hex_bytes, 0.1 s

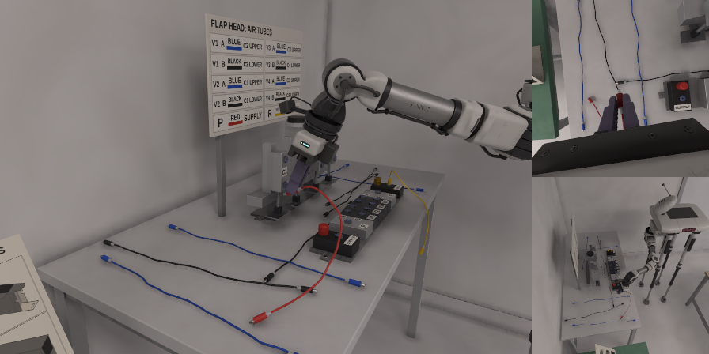R 58 227 703, -34 93 16, 43 0 90, 11. Base. Camera 1300, 0 28 96, 100 -1 0

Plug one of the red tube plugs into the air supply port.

7DC84B81E7C67818B1FEE800800800
